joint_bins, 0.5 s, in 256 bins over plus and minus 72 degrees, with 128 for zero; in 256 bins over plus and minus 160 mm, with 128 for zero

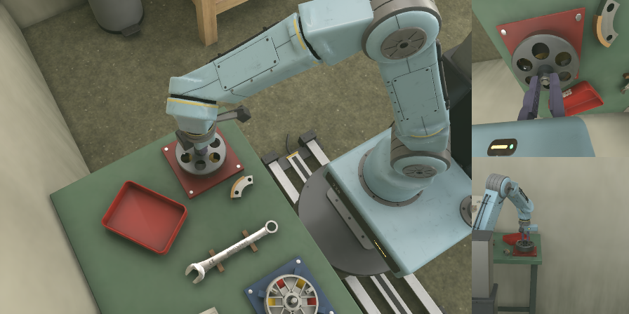R joints 41 22 15 105 -24 63 -44, 465 -229 904, 0 0 -100, -6 100 0, 16. Torso joints 380. Camera 590 115 1692, -20 -34 -92, -86 51 1

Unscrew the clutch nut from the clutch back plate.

148 130 152 129 116 129 36 0 128
